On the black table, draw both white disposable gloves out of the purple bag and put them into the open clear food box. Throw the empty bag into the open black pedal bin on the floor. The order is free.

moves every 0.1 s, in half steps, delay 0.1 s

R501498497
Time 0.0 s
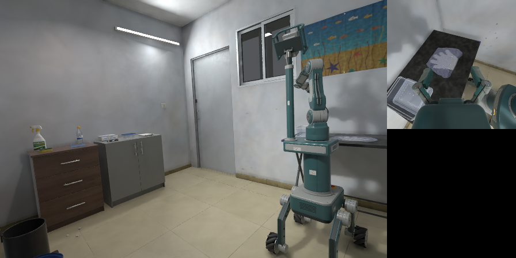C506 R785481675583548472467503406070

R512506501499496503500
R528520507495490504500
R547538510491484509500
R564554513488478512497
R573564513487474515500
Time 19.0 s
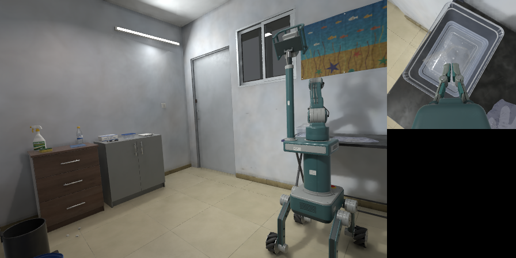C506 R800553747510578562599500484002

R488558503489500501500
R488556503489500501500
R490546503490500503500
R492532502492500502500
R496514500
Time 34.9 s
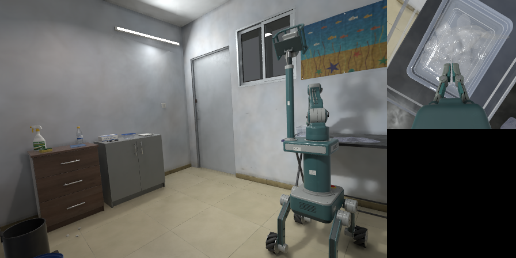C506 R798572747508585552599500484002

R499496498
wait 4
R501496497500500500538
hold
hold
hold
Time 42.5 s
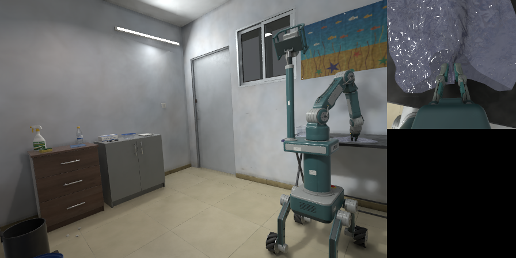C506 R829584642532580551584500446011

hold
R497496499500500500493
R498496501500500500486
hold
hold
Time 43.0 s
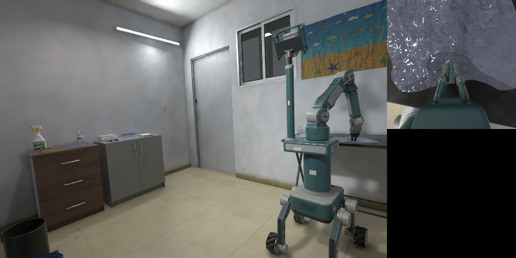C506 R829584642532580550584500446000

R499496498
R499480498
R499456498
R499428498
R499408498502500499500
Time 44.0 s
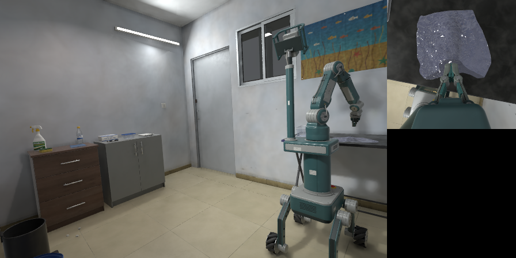C506 R829548642532580551584500447000

R500394500
R499394498
R497394499502500499500
R497410499
R499430498
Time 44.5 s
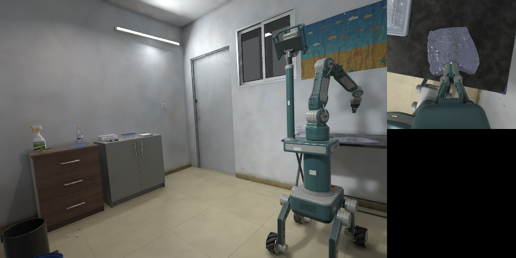C506 R829522642533580551584500446000

R500456500
R500480500
hold
hold
hold
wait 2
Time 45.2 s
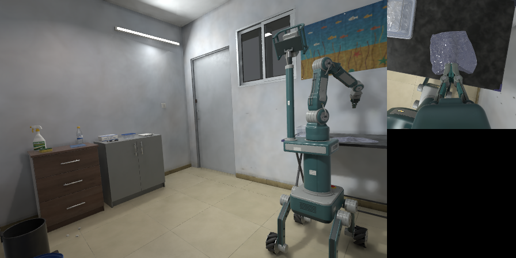C506 R829516642533580551584500446000

R499500498
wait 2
R499496498
R499496498500500500510
R499512498500500500508
R499536498500500500517
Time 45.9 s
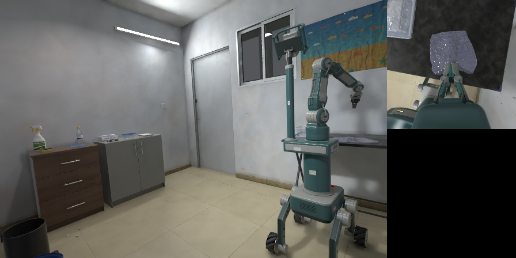C506 R829517642533580551584500446000

R497564499
R497582499500500500519
R497594499
R497596499498498501514
R496596500
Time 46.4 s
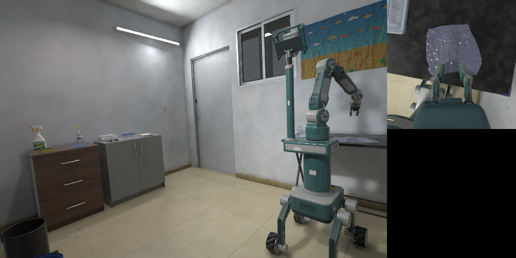C506 R828538642532580551585500447030

R496594500500500500515
R495596498500500500500
R496594497
R497586499
R497572499
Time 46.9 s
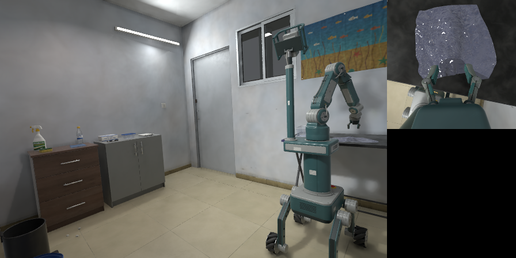C506 R828562642531580551585500447049

R497564499500498500500
R499560498
R499552498
R497540499
R497522499
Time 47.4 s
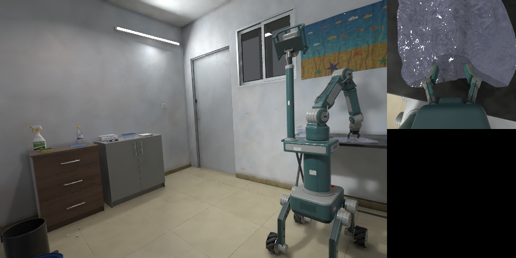C506 R828580642531580551585500448049

R499506498
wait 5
R497496499
hold
hold
hold
R498498501
R498500501
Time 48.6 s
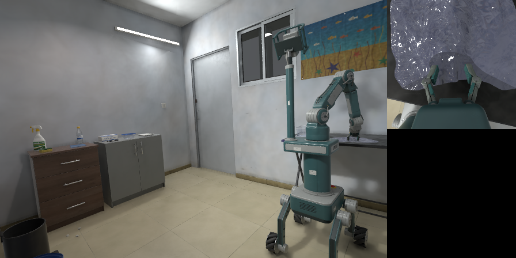C506 R828583642531580551585500448049

R498502501
R500502500
R500504500
R500506500
R497508499
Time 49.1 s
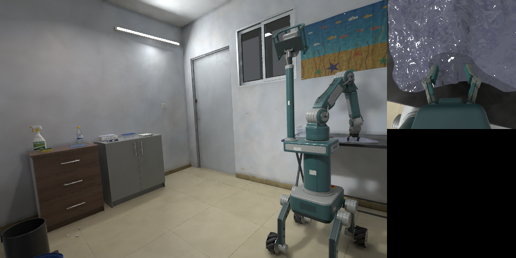C506 R828585643531580551585500448049

R497508499
R499506498
R499496498
hold
hold
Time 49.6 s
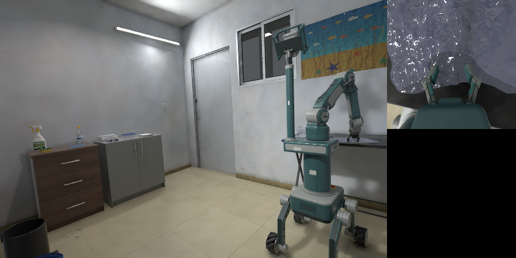C506 R828586643531580552585500448049

hold
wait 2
R499496498500500500490
R499496498500500500490
R499498498500500500490
R497500499500500500490
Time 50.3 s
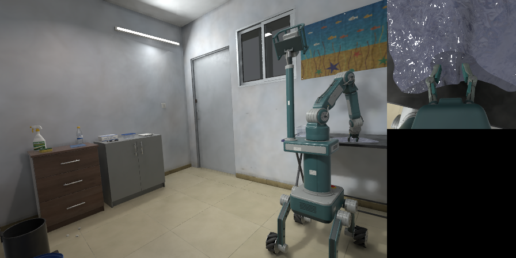C506 R828586643531580551585500448038

R499500498500500500490
R499502498499500498490
R500502500497500499490
R497502499498500501490
R497502499500500500490
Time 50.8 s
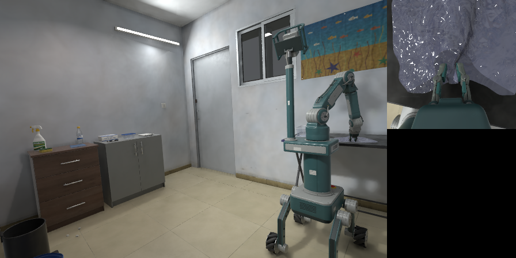C506 R828585643531580551585500448017

R499502498500500500493
hold
R499502498498500501495
hold
R497502499500500500500
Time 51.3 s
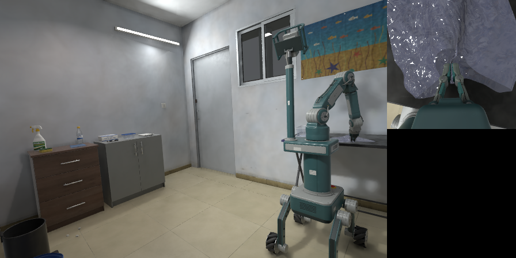C506 R828585643531580551585500448002

R497498499
R499478498
R500450500
R497420499
R497400499
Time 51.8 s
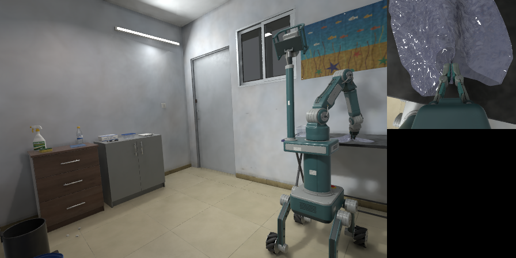C506 R828579643531580551585500448002

R500392500
R500390500500502500500
R500390500
R499392498502500499500
R499392498
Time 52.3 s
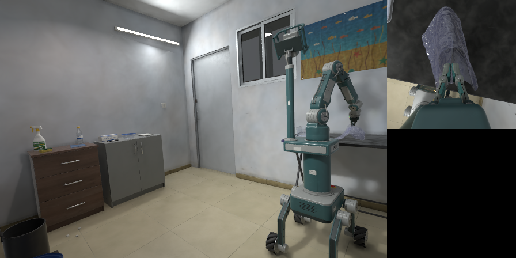C506 R828550643532580551585500447002

R497390499
R498392501
R500396500
R500412500
R499434498
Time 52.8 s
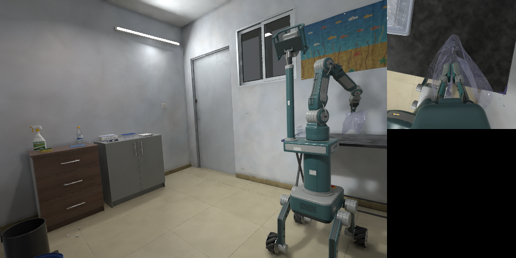C506 R828522643532580551585500448002

R499464498
hold
hold
hold
hold
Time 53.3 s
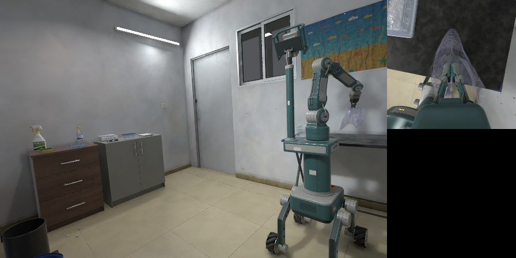C506 R828516643531580551585500448002

hold
hold
hold
hold
hold
hold
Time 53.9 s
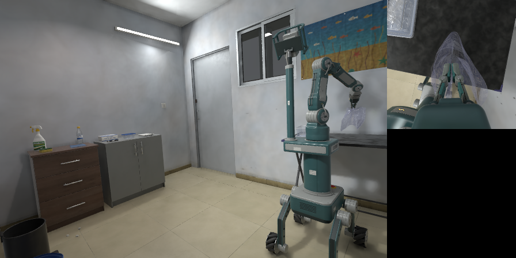C506 R828516643531580551585500448002

hold
hold
hold
hold
hold
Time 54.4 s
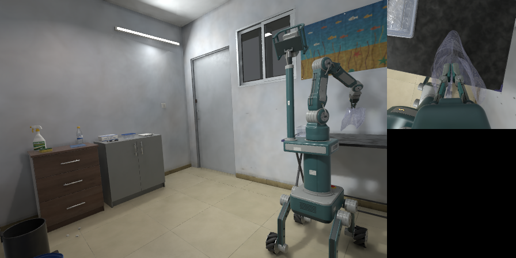C506 R828516643531580551585500448002

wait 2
B498505505
B495513514
B491522524
B488531534
B484539543
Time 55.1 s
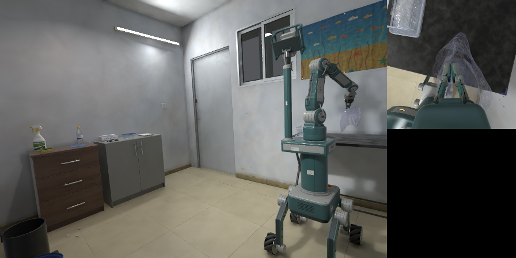C506 R819516651528580553588500452002

B481546550
B478551557
B476555563
B474559568
B472562571
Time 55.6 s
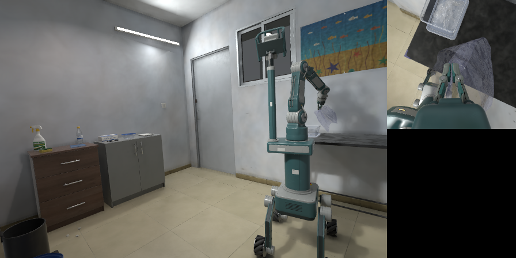C506 R771516686515580558597500474002

B471563572
B472563572
B473561570
B474559568
B475555563
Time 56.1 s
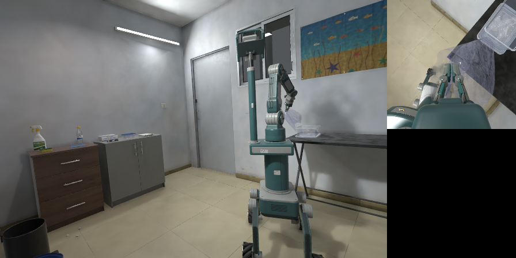C506 R716516708501580560600500498002

B478550557
B481543550
B485536542
B488529533
B492521523
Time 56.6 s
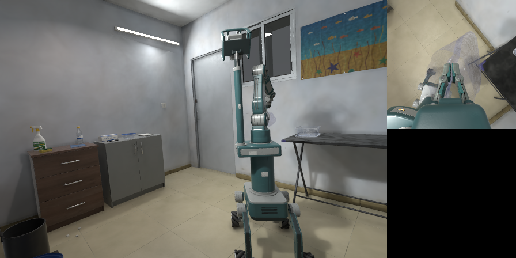C506 R669516716490580559599500517002

B496512514
B500506507
B503507507
B506514515
B510524526
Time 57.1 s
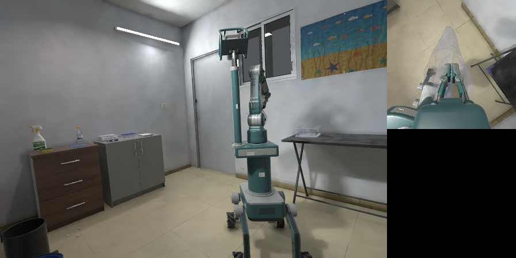C506 R659516718487580558598500522002

B513534536
B516542545
B518548553
B520553559
B521558565
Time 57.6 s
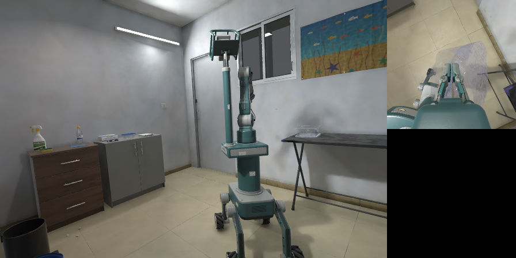C506 R619516732478580555593500537002

B522561569
B523564571
B523565572
B523565572
B522563571
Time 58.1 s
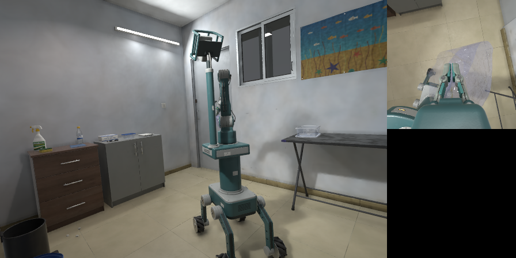C506 R552516742464580548580500560002

B522560568
B520555562
B519550557
B517544550
B515537542
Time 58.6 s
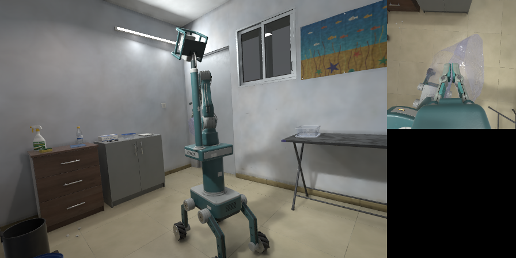C506 R491516734454580538563500577002

R505498502501500502500 B511529533
B508521523
B505512513
B503504506
B506502508
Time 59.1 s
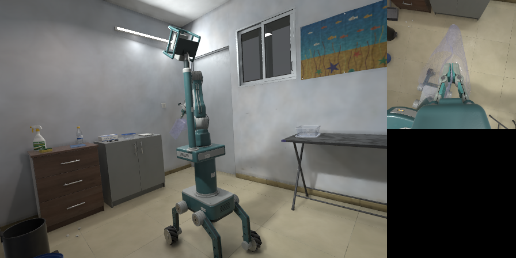C506 R467516728450580534556500583002

B515505517
R498498496 B525511527
B533516536
B539520545
B546522553
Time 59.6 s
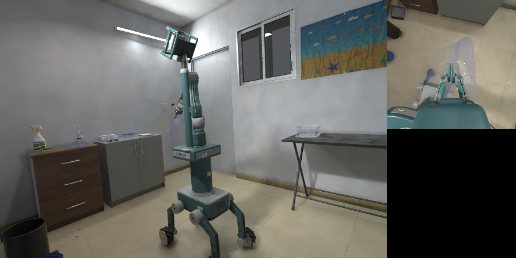C506 R442516729446580528546500589002

B552525561
B556527566
B559529570
B561530572
B561530573
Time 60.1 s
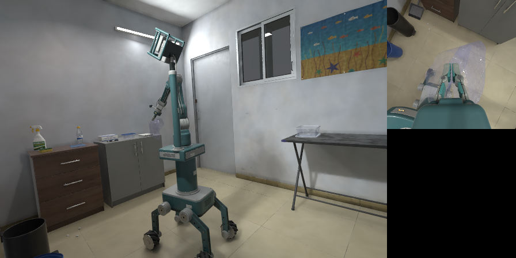C506 R391516721442580515526500597002

B561530573
B560530571
B557528568
B553526563
B547523556
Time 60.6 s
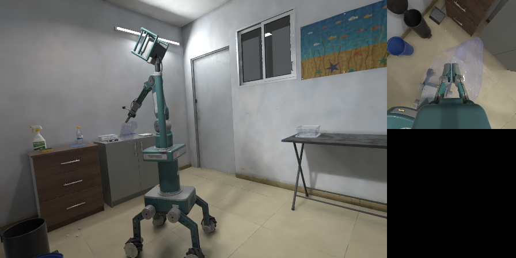C506 R331516695440580498497500600002

B542519550
B535516541
B527512531
B518508522
B510504512
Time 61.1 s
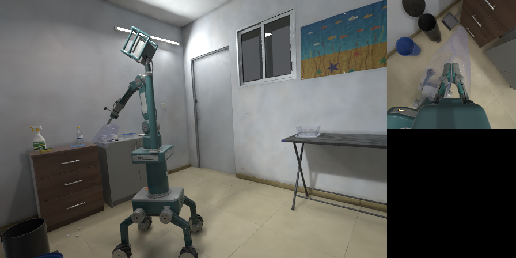C506 R305516677441580490483500599002

B505500506
B508497509
B516493519
B527490529
B536487539
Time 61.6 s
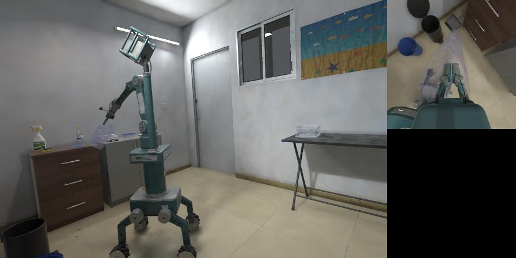C506 R297516673441580487478500598002

B543485548
B549483555
B555481562
B560480567
B564480570
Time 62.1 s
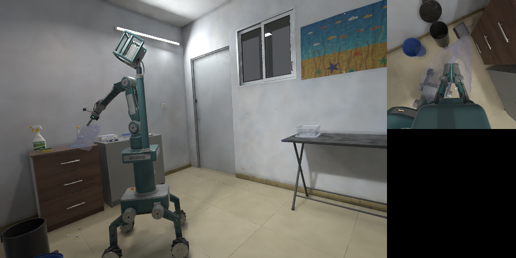C506 R265516660445580475459500591002

B566479573
B566479574
B564479573
B562480570
B560480567
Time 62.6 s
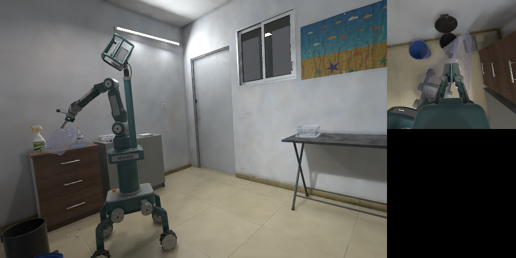C506 R225516629455580460434500575002

B555482562
B548483555
B542485547
B534488538
B525491530
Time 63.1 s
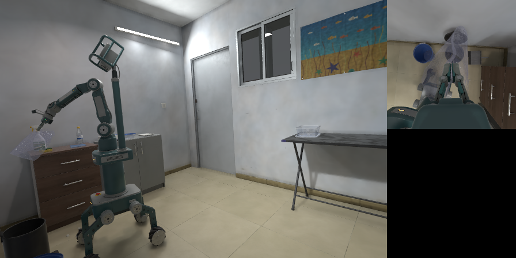C506 R206516604463580453421500562002

B516494519
B507497509
hold
R503496501
hold
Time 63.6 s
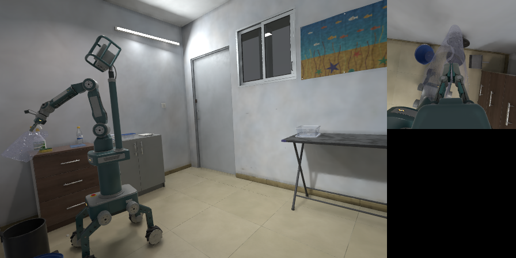C506 R202516597465580451418500558002

hold
hold
hold
hold
hold
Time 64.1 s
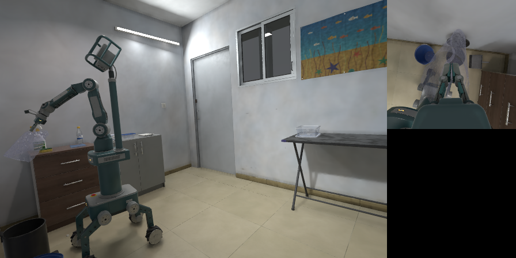C506 R202516597465580451418500558002

hold
hold
hold
hold
hold
